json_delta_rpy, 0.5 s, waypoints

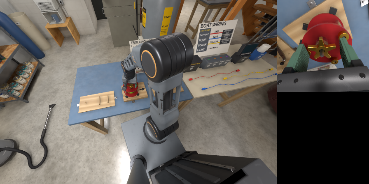R 409 40 974, 0 0 -100, 46 89 0, 66. Base. Head -22 58. Camera 4 141 1536, 49 -20 -85, -37 -93 0

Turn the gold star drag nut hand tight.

{"arm": {"position": {"x": -2.6, "y": 0.0, "z": 0.0}, "rotation": {"roll": 0.0, "pitch": 0.0, "yaw": 63.5}}}
